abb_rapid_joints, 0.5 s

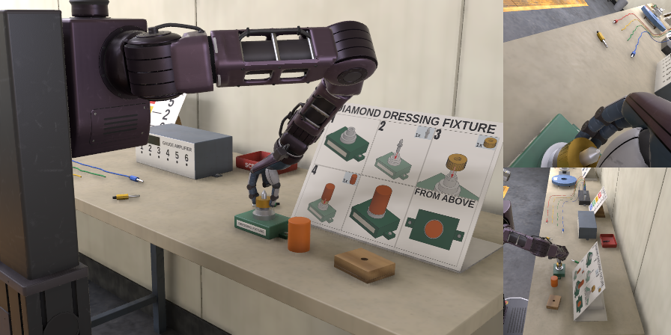R joints 98 38 -132 105 -51 26 116, 417 -67 919, -1 0 -100, -8 100 0, 29, tips 12 19 104, 20 60 106, 5 60 105, -8 36 47, -18 35 43. Torso joints 731. Base. Camera -503 -943 1322, 69 68 -25, 71 -71 0
MoveAbsJ [98.0,38.3,-132.2,105.0,-50.6,25.7,116.2], vmax, fine, tool0;
g_MoveTo 28.6;
Set_thumb [12.5,18.7,104.1];
Set_index [20.1,60.0,105.7];
Set_middle [5.4,59.8,105.4];
Set_ring [-8.4,36.0,47.2];
Set_little [-18.3,35.2,43.0];
Set_torso [730.5];
Set_base [0.0,0.0,0.0];

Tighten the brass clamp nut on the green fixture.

MoveAbsJ [98.0,38.4,-132.3,105.2,-50.7,25.6,116.1], vmax, fine, tool0;
g_MoveTo 44.9;
Set_thumb [12.2,11.2,104.3];
Set_index [20.2,68.7,105.7];
Set_middle [5.3,68.6,105.6];
Set_ring [-8.4,33.0,50.3];
Set_little [-18.3,33.2,46.0];
Set_base [-0.2,-0.1,0.0];
